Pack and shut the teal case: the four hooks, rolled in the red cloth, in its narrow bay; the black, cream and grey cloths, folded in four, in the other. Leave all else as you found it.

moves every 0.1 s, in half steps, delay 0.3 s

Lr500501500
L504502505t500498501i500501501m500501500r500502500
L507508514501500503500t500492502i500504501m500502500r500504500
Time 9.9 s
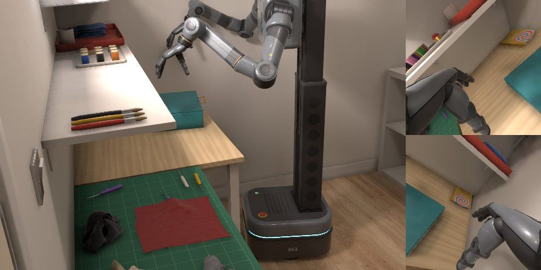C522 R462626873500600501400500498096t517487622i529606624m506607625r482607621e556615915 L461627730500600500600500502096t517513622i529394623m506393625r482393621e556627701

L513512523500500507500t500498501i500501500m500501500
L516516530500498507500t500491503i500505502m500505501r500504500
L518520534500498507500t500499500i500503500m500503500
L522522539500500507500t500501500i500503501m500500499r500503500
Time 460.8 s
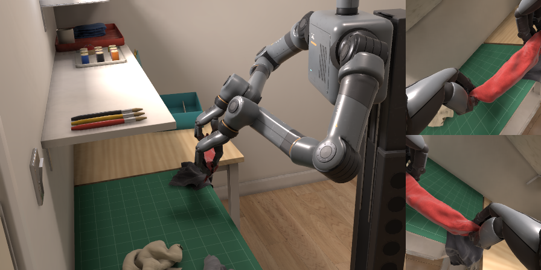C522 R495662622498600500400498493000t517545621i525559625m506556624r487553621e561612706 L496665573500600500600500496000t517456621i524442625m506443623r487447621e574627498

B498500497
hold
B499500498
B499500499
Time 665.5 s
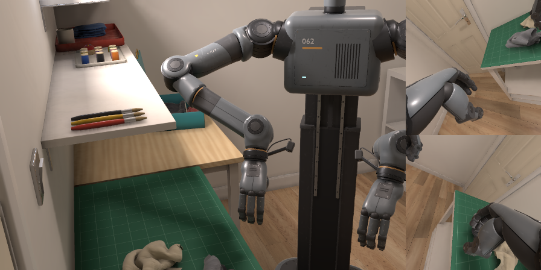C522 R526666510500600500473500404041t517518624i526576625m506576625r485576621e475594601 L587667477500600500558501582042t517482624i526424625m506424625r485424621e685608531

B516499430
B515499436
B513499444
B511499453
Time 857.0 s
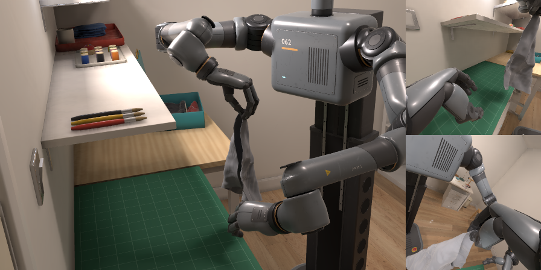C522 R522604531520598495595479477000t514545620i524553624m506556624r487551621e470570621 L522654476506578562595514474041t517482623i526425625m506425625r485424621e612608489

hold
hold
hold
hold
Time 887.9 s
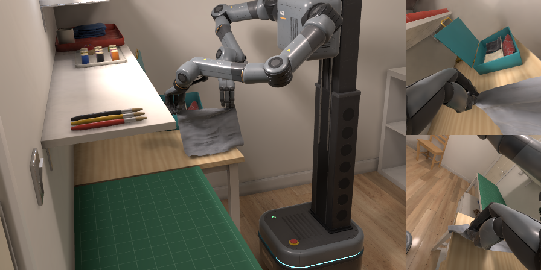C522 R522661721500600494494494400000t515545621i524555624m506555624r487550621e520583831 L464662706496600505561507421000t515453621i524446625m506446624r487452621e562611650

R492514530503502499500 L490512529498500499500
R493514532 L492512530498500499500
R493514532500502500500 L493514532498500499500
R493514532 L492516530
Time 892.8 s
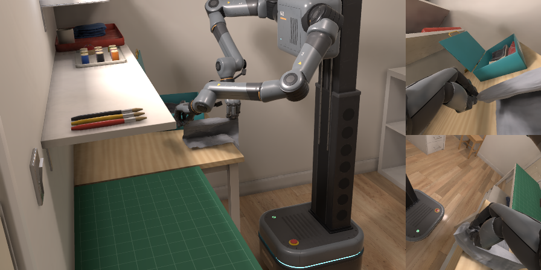C522 R526678732493596526524527407000t515545620i524555624m506555624r487550621e512574814 L470679711475592529560539430000t515453621i524446625m506447624r487452621e577625649

R509520479508490503500 L507522478507500507500
R508520481508492503500e496508456 L508520481508500506500
R508520481506492502500e497508457 L508520481508500506500
R508520484504494501500 L507520483507500504500
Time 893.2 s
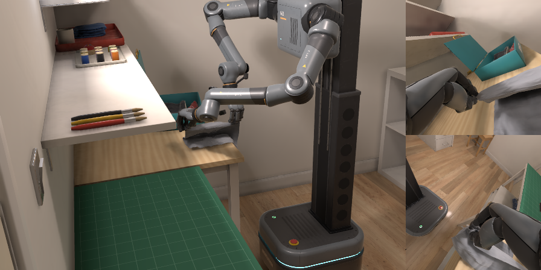C522 R528682727489594532530533411000t515545620i524555624m506555624r487550621e510576804 L472683706469588535557547433000t515453621i524446625m506447624r487452621e581628650

R507518486504496501500 L504518486504500505500
R506518487 L506518487504500505500
R507518490502498501500 L503518488505500503500
R507520490502498501500 L503518488505500503500
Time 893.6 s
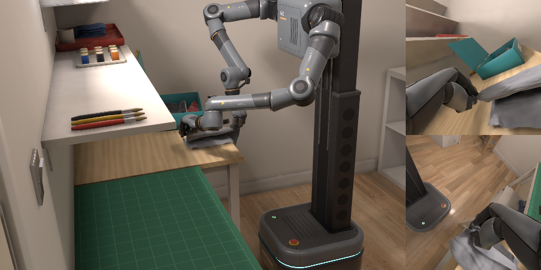C522 R529687723486592536535538414000t515545620i524555624m506555624r487550621e509578795 L473687702465585540555553436000t515453621i524446625m506447624r487452621e584631652

R507520490502498501500 L505518489
R504520491 L505518489503500502500
R504520491502498501500 L502516489505500503500
R506520492 L504516491502500504500
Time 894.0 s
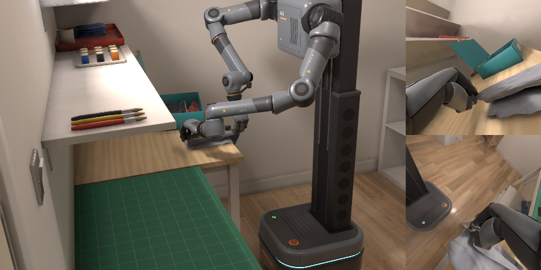C522 R531691721484591537536540416000t515545620i524555624m506555624r487550621e510582791 L474692699463582543553557438000t515453621i524446625m506447624r487452621e585633655

R506518492 L503516492502500504500
R504514493 L503514492
R503512495 L502512494502500501500
R502512497502500501500 L501508496502500501500
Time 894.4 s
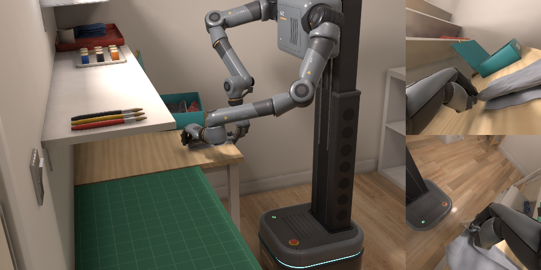C522 R531696719483591538536542417000t515545620i524555624m506555624r487550621e511586787 L475695697461580545552560439000t515453621i524446625m506447624r487452621e585635657

R501510498 L499506497502500501500
R503504499
hold
hold
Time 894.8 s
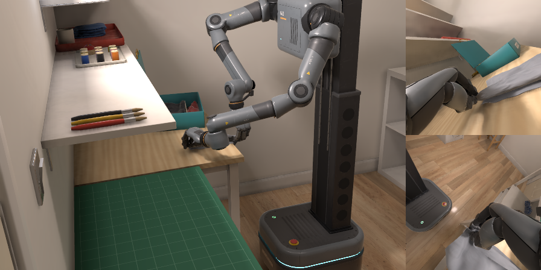C522 R532699717483591539536542417000t515545620i524555624m506555624r487550621e511588785 L476698696460579546551561440000t515453621i524446625m506447624r487452621e584635659

L500500500
hold
hold
hold
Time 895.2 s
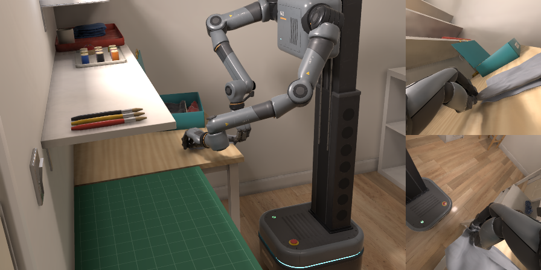C522 R532699717483590539536543417000t515545620i524555624m506555624r487550621e511589785 L476699696460579547551562440000t515453621i524446625m506447624r487452621e583635660

hold
hold
R500500500501496498500
R501500498501492498500 L499500497500502500500
R502500497498488499500t505517493 L501500496500504500500
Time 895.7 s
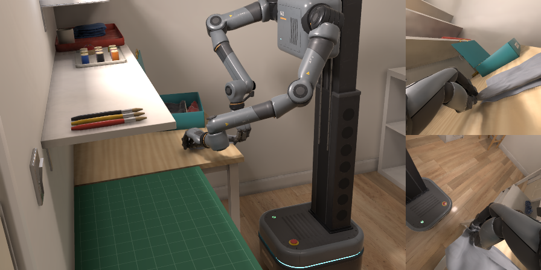C522 R532699717483590539536543417000t515545620i524555624m506555624r487550621e511589785 L476699696460579547551562440000t515453621i524446625m506447624r487452621e584635660

R502500497498486499500 L499500497500504500500
R504500498500482500500e501488481 L499500497500504500500
R505498496500480500500i499486494 L499498494500506500500
R504498493500480500500m500493497 L499498494500506500500
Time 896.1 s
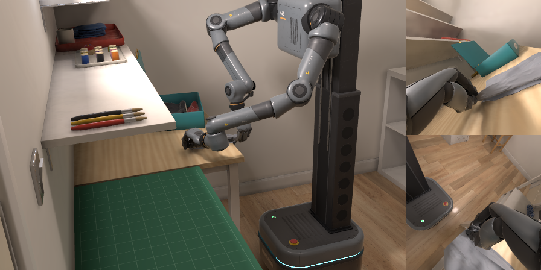C522 R532699717481591537542542420000t515545620i524555625m506555624r487550621e511588784 L476699695461579547550562439000t515453621i524446625m506447624r487452621e583635660

R503500495500480500500 L499500494500506500500
R503498495501480498500 L501500496500506500500
R502498497501480498500 L501500496500506500500
R502500497500482500500m500492497 L501500496500506500500
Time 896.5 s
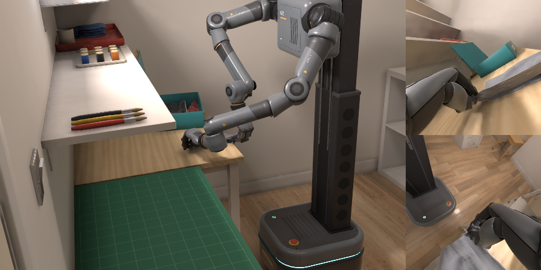C522 R533699715475591534553542427000t515546621i524555625m506556624r487550621e512586780 L476699694463579549548561437000t515453621i524446625m506447624r487452621e580633660

R502500497500484500500
R502498497500488500500 L499500497500504500500
R502498497500492500500i499485494
R501500498500496500500r500499500
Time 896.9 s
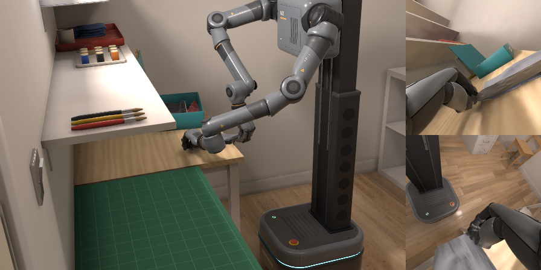C522 R533699715471591530564542435000t515546620i524555625m506556624r487550621e512585777 L476699693465579551545562435000t515453621i524446625m506447624r487452621e577632660

R500500500
Rt505517492
hold
hold
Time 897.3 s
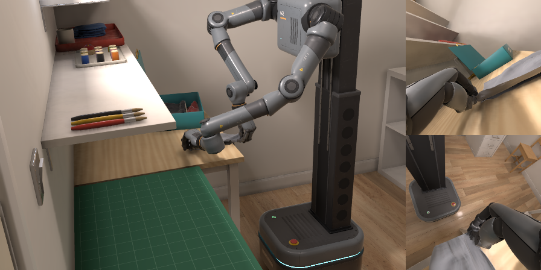C522 R534699714469591528567542439000t515546621i524554625m506556624r487549621e512585776 L476699693466579551544562435000t515453621i524446625m506447624r487452621e575631661

hold
Lt504485493i499514494m500505497r500499500
Lt503495498i499507497m500501499r500495500
Lt502507501i500499499m500497500r499494499
Lt502511503i500496500m500496501r499493500
Lt502512503r499494500
Lt502508502i500497500
Lt500505501i500497500m500497500r500495500
L500500500t500502500
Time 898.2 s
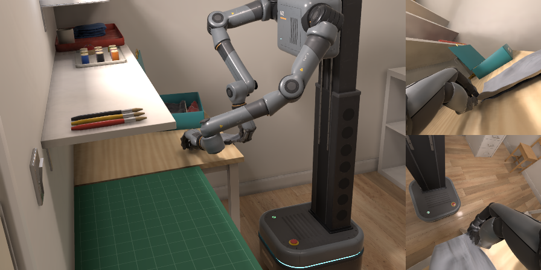C522 R534699714469591529567542439000t515546621i524554625m506556624r487549621e512585776 L476699693466579551544562435000t516459622i524444624m506445624r487446621e575631661

hold
Lm500499500
Lt500502500i500497500m500497500r500497500
hold
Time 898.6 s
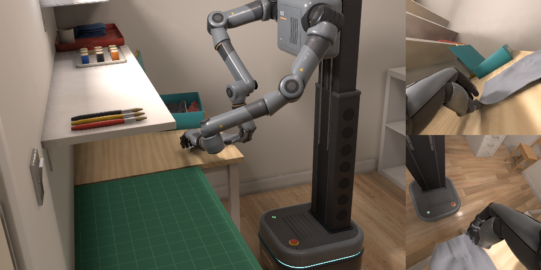C522 R534699714469591529567542439000t515546621i524554625m506556624r487549621e512585776 L476699693466579551544562435010t517467624i525441624m506441625r486440621e575631661

Lr500498500
hold
Lt500503500i500498500m500497500r500498500
Li500498500
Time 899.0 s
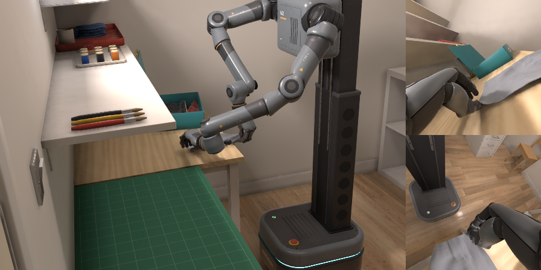C522 R534699714469591529567542439000t515546621i524554625m506556624r487549621e512585776 L476699693466579551544562435014t517468624i525438625m506438625r486438621e575631661

Li500498500r500498500
hold
L502496497t500501500i500499500m500499500r500499500
L504490493
L508484488t500501500i500499500m500499500r500499500
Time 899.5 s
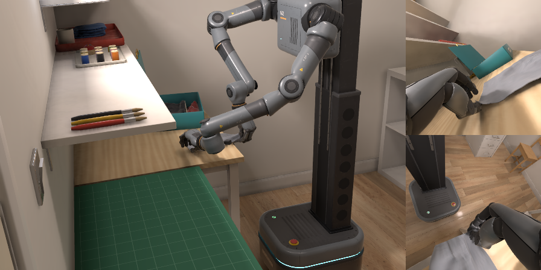C522 R534699714469591529567542439000t515546621i524554625m506556624r487549621e512585776 L476699693466579551544562435020t517471624i525435625m506435625r486435621e575631661

L513478484t500501500i500499500r500499500
L513476484t500502500i500498500m500499500r500498500
L511478488i500499500m500499500r500499500e519498475
L506482492
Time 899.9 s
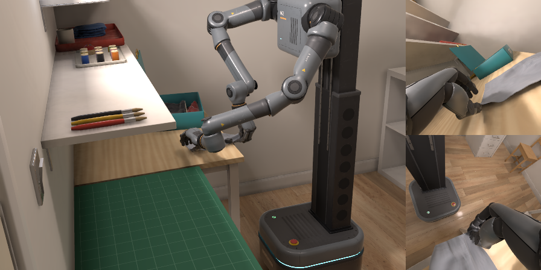C522 R534699714469591529567542439000t515546621i524554625m506556624r487549621e512585776 L477696691466579551544561435022t517472624i525434625m506434625r486434621e578631659

hold
hold
L500500500
hold
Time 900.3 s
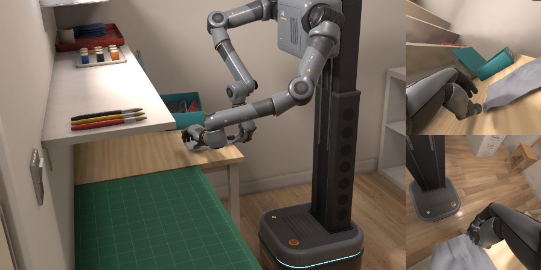C522 R534699714469591529567542439000t515546621i524554625m506556624r487549621e512585776 L479692688466579551544561434024t517474624i525433625m506433625r486433621e583631654

L501496503498502499500t500502500i500498500m500498500r500498500
L501492506495502497500
L499490512490502493500t500504500i500496500m500496500r500496500
L501490520485502490500
L500488529479504488500t500504500i500496500m500496500r500496500
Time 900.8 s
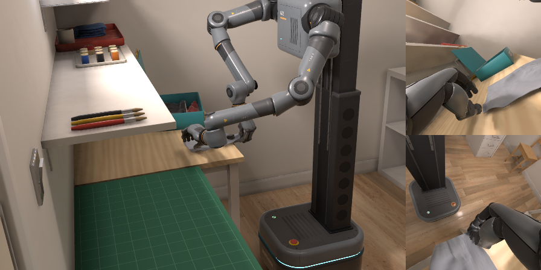C522 R534699714469591529567542439000t515546621i524554625m506556624r487549621e512585776 L479691689467580551544561434026t517475624i525432625m506432625r486432621e583631653

L499490531476504486500
L498492535474504485500t500504500i500496500m500496500r500496500
L499492538475506483500
L498492535477504484500t500504500i500496500m500496500r500496500
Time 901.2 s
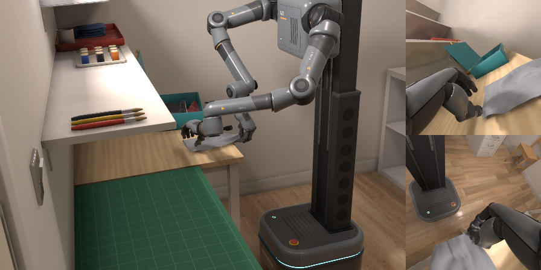C522 R534699714469591529567542439000t515546621i524554625m506556624r487549621e512585776 L479689693474588540547548425034t517479624i526428625m506428625r485428621e583629650

L497494534477504487500
L498500535479504488500t500504500i500496500m500496500r500496500
L499506538481504489500
L498514539482504491500t500504500i500497500m500497500r500497500
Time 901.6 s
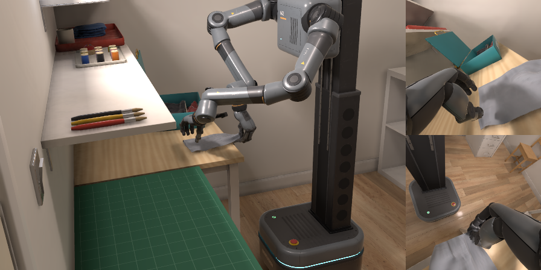C522 R534699714469591529567542439000t515546621i524554625m506556624r487549621e512585776 L479688700486596523549527417042t517482624i526424625m506424625r485424621e578624647

L498522539484504492500
L498524535486504493500t500503500i500497500m500497500r500497500
L499524526491502496500e477496523
L499522516494500498500
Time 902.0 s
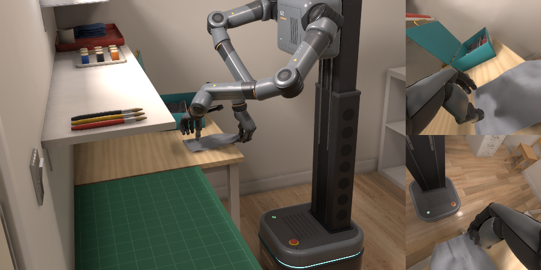C522 R534699714469591529567542439000t515546621i524554625m506556624r487549621e512585776 L479690708495599510547511413050t517486624i527420625m506420625r484420621e571621651

L499518504
L502518501
L502518501
L501516503
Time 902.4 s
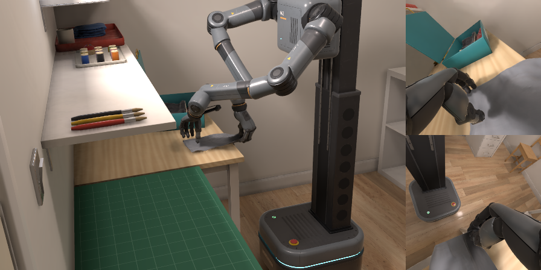C522 R534699714469591529567542439000t515546621i524554625m506556624r487549621e512585776 L478696713498600503547503412054t516488624i527418625m506418625r484418621e566621656

L502514501
L502512501
L500510500
L500506500
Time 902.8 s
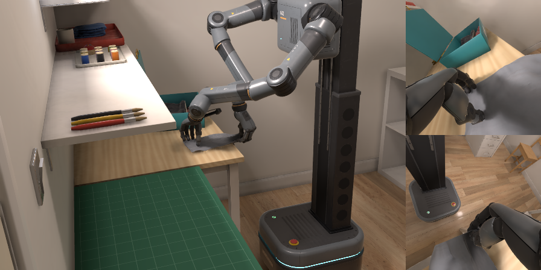C522 R534699714469591529567542439000t515546621i524554625m506556624r487549621e512585776 L479699713498600503547503412055t516488624i527418625m506418625r484418621e566622658

hold
hold
Rt505515493i499487494m500493497r500501500
Rt503505498i499494497m500497498r500504500
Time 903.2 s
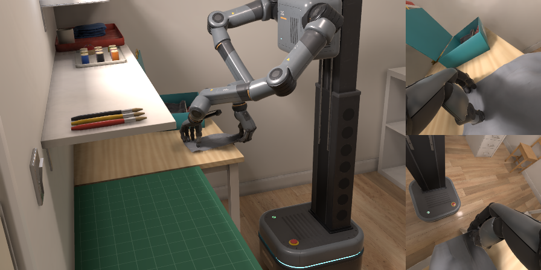C522 R534699714469591528567542439000t515546621i524554625m506556624r487549621e512585776 L479701713498600503547503412055t516489624i527418625m506418625r484418621e566622659

Rt502494502i500501499m500501500r499508500 Lt501500500
Rt502490503i500503500m500502500r499508500
Rt502489503i500503500m500502500
Rt502492502
Rt500494500i500504500m500504500r500504500
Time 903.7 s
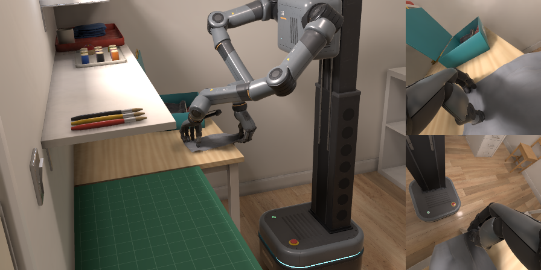C522 R534699714469591529567542439000t515543622i524556625m506557624r487555621e512585776 L479701713498600502547503412055t517489624i527418625m506418625r484418621e566622659

Rt500497500m500503500
hold
hold
Rt500497500i500503500m500503500r500503500
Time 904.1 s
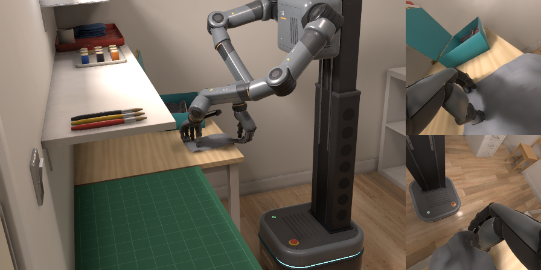C522 R534699714469591528567542439011t517533624i525560625m506560624r486560621e512585776 L479701713498600502547503412055t517489624i527418625m506418625r484418621e566622659

hold
Rt500498500
hold
Rt500497500i500503500m500504500r500503500
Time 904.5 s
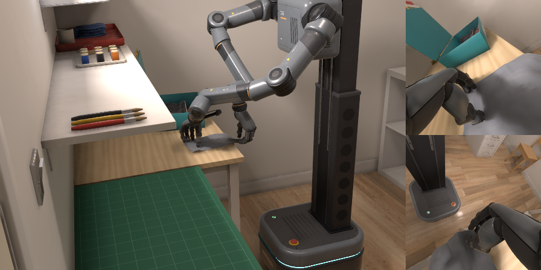C522 R534699714469591529567542439015t517531624i525563624m506562624r486563621e512585776 L479701713498600502547503412055t517489624i527418625m506418625r484418621e566622659

hold
R499500497 Lt500499500
Ri500501500
R502498497t500499500i500501500r500501500
R506494494498502499500
